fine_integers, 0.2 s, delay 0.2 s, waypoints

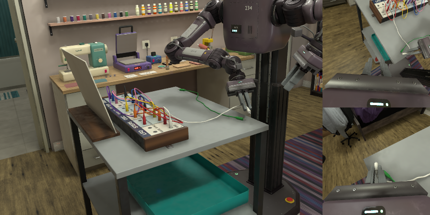R 353 206 53, 34 65 -68, 84 -53 -9, 9. L 447 429 208, 32 -45 -83, -70 -71 12, 22. Base. Camera 1323 942 491, -56 -76 -33, -79 61 -6
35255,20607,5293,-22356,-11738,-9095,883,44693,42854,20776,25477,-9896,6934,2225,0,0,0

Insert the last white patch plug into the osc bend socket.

36110,16040,12267,-24783,-4354,-6835,20,44678,42857,20789,25512,-9678,6913,2225,0,0,2
